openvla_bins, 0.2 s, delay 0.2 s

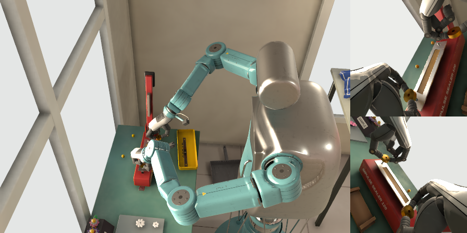R -73 97 1642, 1 71 70, -97 16 -16, 9, tips 18 30 106, 18 63 108, 6 45 63. L -138 209 1542, 0 71 70, 81 41 -42, 9, tips 18 -30 106, 18 -63 108, 6 -44 63. Base. Camera 2119, 0 -71 -70

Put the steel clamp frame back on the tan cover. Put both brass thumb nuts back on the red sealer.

115 129 131 129 146 145 0 128 128 128 128 128 128 128 128 128 128 128 128 128 128 128 0 128 128 128 128 128 128 128 128 128 128 128 128
